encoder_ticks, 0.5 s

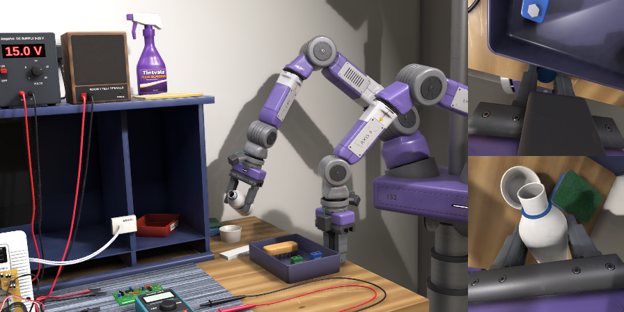R joints 20 31 -17 107 135 -15 -6, 443 -472 95, 27 -25 -93, 17 -94 31, 56. L joints -34 71 -9 78 -13 41 28, 471 -104 15, 0 0 -100, -22 -98 0, 26. Torso joints 295. Camera 1583 648 494, -70 -69 -16, -70 72 -4
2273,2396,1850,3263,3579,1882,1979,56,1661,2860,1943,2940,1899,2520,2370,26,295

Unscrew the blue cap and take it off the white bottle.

2272,2395,1850,3264,3579,1882,1979,48,1660,2854,1944,2946,1898,2517,2368,42,295
